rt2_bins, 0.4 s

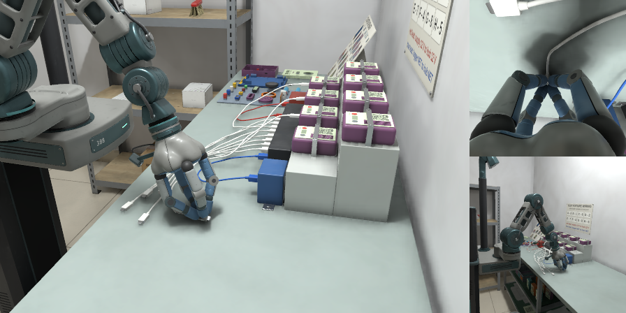R 479 -150 826, 41 -11 -90, 69 68 23, 4, tips 0 -14 157, 14 0 156, 0 10 158, -10 0 158. Base. Camera 743 -795 1276, -26 86 -44, 96 28 -1

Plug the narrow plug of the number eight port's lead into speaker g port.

0 128 128 134 128 128 128 255 128 128 128 128 128 128 128 127 127 128 128 128 128 128 128
